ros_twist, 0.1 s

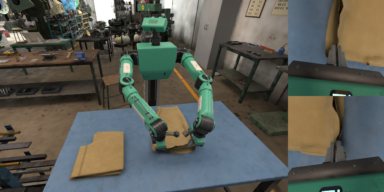R 762 -84 849, -20 15 -97, 98 1 -20, 5. L 768 93 851, -19 -15 -97, -98 0 19, 3. Base. Camera 1305 -235 1564, -84 8 -54, 11 99 -1

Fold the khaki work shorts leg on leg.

right_twist: {linear: {x: -0.006, y: -0.001, z: 0.028}, angular: {x: 0.00, y: 0.00, z: 0.00}}
right_gripper: {position: 0.007}
left_twist: {linear: {x: -0.001, y: -0.004, z: 0.029}, angular: {x: 0.00, y: 0.00, z: 0.00}}
left_gripper: {position: 0.000}
cmd_vel: {linear: {x: 0.000, y: 0.000}, angular: {z: 0.00}}
